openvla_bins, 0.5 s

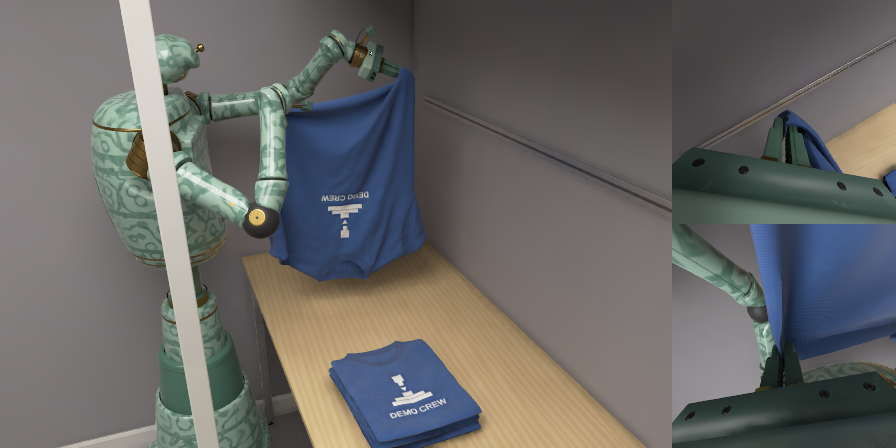R -168 -308 1717, -7 -5 100, 24 97 7, 4. L 190 -434 1789, 93 33 17, -18 80 -58, 6. Base. Camera 1072, -4 -91 -41

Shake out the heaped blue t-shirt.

128 128 128 128 128 128 8 128 128 128 128 128 128 17 128 128 128
